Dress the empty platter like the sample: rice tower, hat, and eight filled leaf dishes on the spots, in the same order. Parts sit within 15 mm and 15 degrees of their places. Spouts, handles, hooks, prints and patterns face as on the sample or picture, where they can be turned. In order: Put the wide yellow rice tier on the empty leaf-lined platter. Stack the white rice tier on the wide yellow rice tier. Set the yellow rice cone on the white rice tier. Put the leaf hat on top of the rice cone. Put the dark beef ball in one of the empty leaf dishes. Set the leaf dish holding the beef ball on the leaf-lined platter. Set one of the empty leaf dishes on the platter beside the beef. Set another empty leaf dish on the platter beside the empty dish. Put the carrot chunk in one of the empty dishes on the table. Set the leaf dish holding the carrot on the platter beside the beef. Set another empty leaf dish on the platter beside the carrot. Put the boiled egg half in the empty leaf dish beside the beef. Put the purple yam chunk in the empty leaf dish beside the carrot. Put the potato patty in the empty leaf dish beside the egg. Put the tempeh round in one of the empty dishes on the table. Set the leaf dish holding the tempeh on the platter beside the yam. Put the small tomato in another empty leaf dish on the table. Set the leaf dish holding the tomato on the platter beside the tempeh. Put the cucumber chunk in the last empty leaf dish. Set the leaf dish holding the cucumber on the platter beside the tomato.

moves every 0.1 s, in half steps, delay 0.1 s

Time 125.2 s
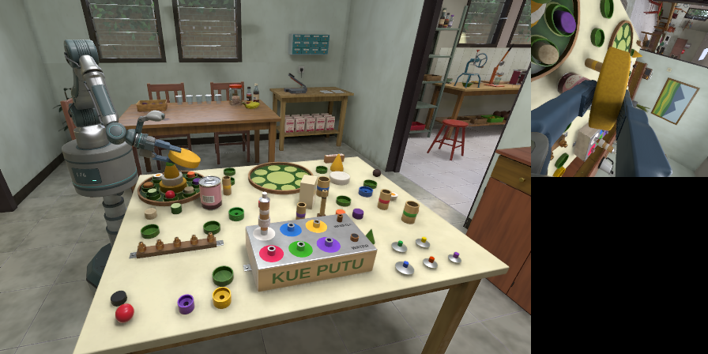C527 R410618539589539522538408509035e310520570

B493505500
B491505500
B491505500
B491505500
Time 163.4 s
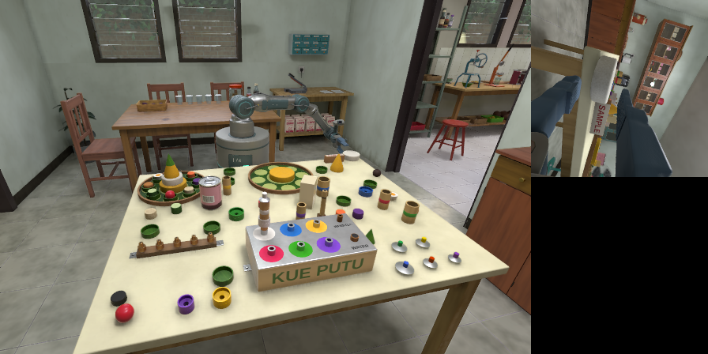C527 R639664681522502402499400498059e560599713

R498512500
hold
hold
hold
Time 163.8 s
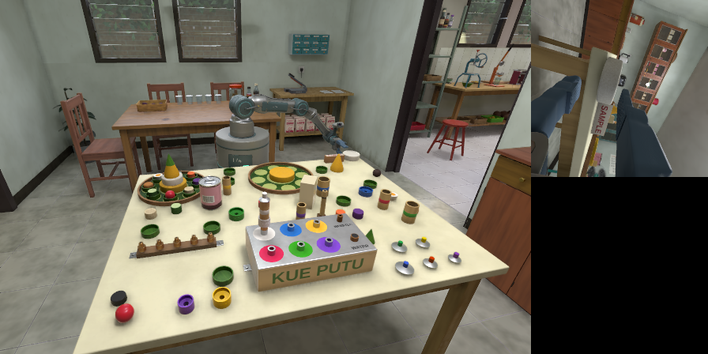C527 R639667682522499403501400501059e559606713

hold
R496496496
R498496494
hold
R498498496
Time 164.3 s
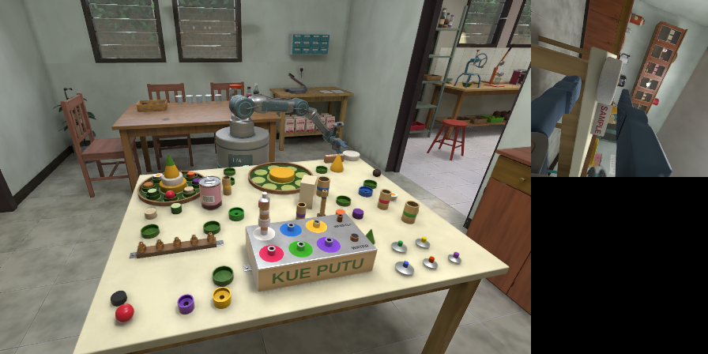C527 R640667681522499403500400501059e559605713

hold
hold
R499496490
R501496478
R504494460500502500500
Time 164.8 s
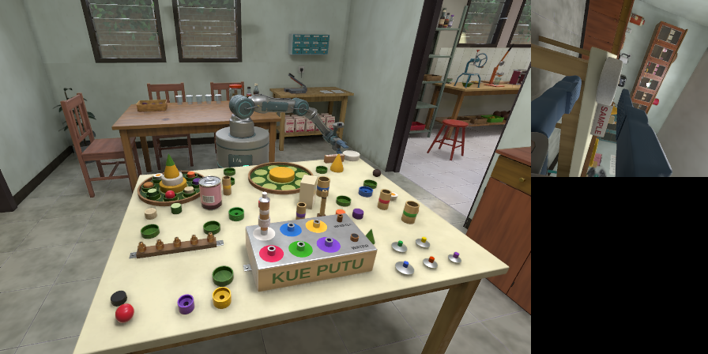C527 R640667680522499403500400501059e559605713

R507496450
R509498452
R506500460
R502502472
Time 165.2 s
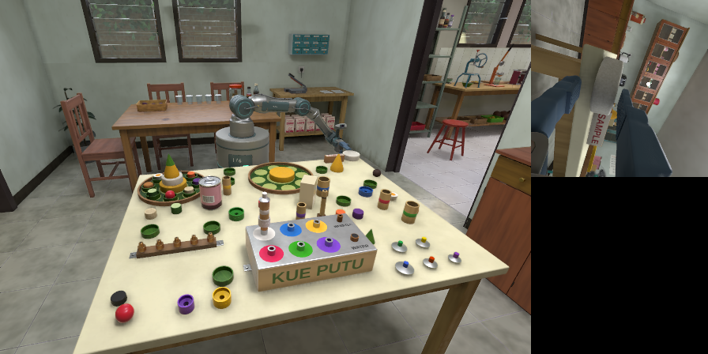C527 R642667671521499402501400501059e562603708

R501504482
R501502490
R498500496
hold
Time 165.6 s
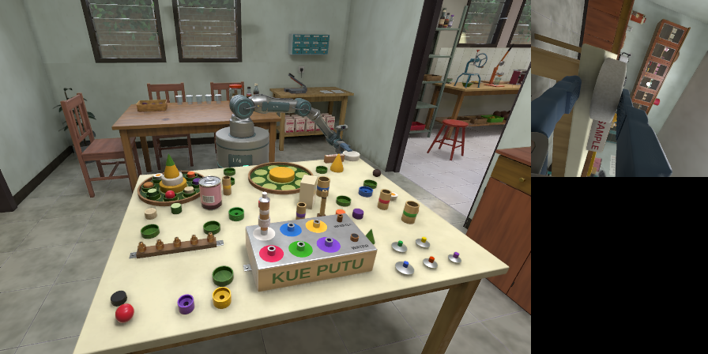C527 R642668668521499402501400501059e562604706

R496498500502500500475
hold
hold
hold
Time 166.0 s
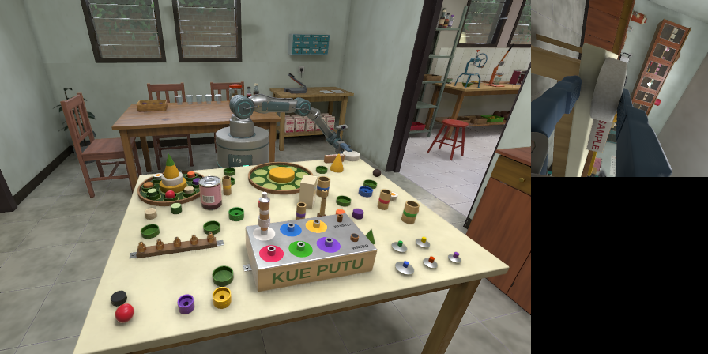C527 R642668668521500402501400500053e562603706

hold
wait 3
R498496498500500500503
hold
hold
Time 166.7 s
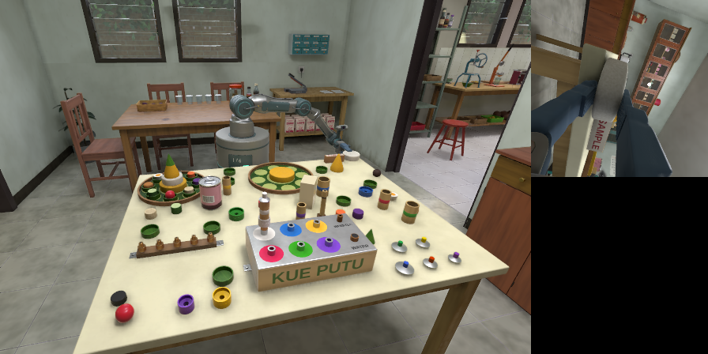C527 R642668668521500402501400500037e562603706

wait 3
R498498498500500500495
hold
hold
R496496498
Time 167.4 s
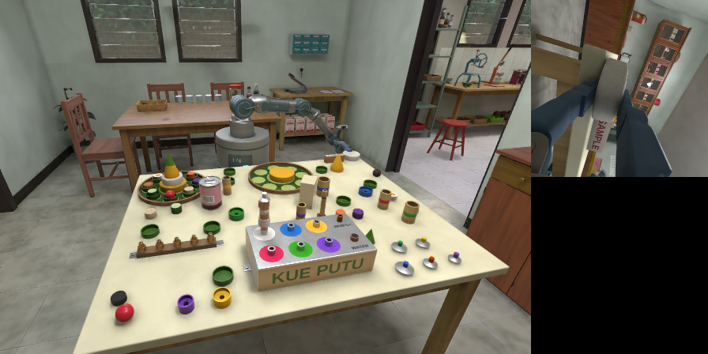C527 R642668668521500402501400500034e562604706

hold
R496496498500500498497
R498496498500500498496
R498496498500500500509
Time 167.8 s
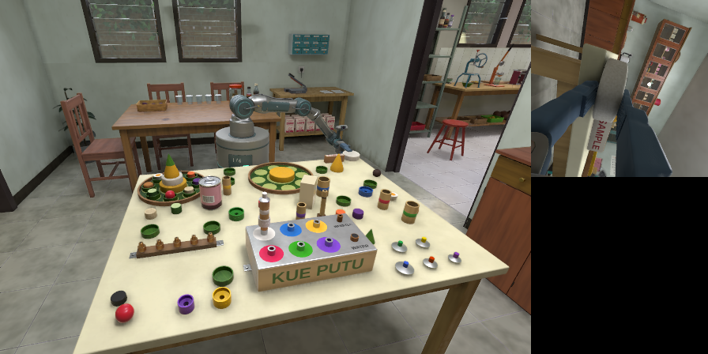C527 R642668668521500402500400500033e563603706

hold
hold
hold
hold
R498484498
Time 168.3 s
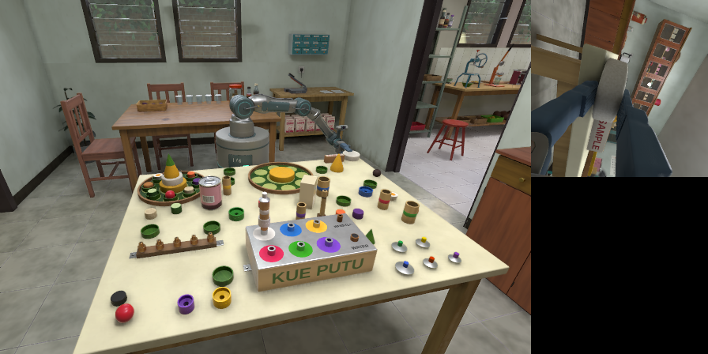C527 R642668668521500402501400500033e563603706

R496470498
R496444498
R490424495500502500500
R479406485502508500500
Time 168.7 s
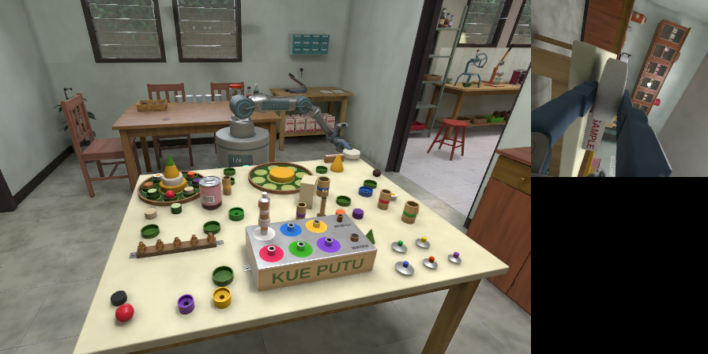C527 R642661668522500402501400500033e563593706

R461402474504514500500
R440412459508522500500
R425426450510528501500
R413442441512532501500
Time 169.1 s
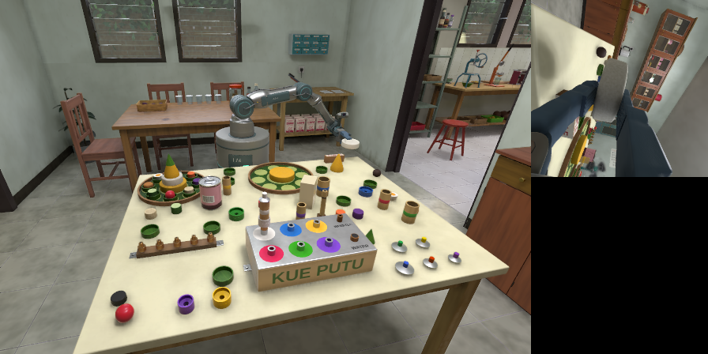C527 R635644663514504401501400497033e561576704

R407454437512534499500
R404466434514536499500
R400476432514538499500
R400482432514538499500
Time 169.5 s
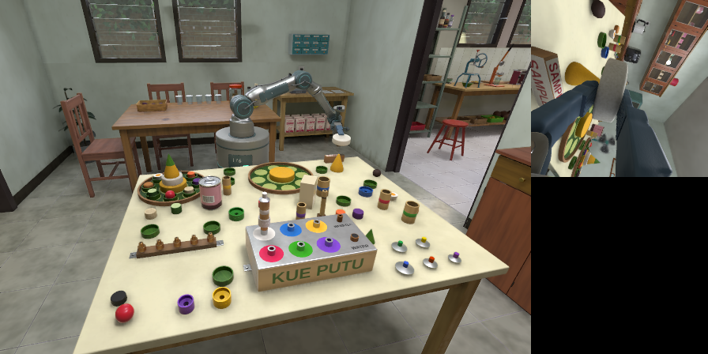C527 R617635651492513401499401487033e558558696

R400488434514538497500
R400492434514538495500
R398496434512538495500
R400498434512538495500
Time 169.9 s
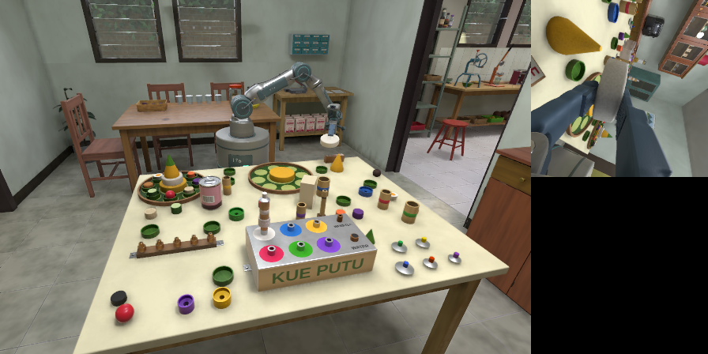C527 R597632638468523408492403478033e555546685

R399500436512536493500
R399504438512536493500
R399506438512538493500
R401506438511538491500
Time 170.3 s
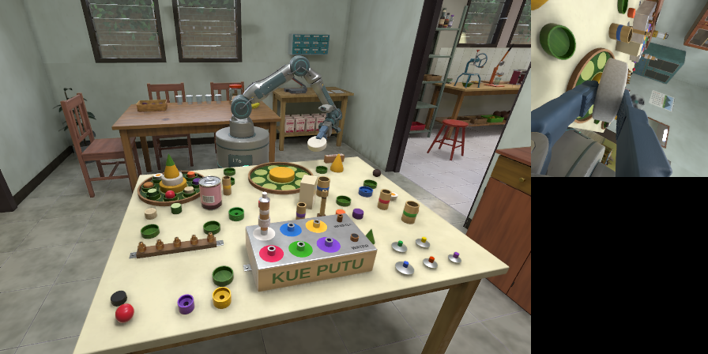C527 R577632624447533422481406473033e550537673

R403506436511536491500
R403508438509536488500
R403510440509536488500
R405510441509536488500
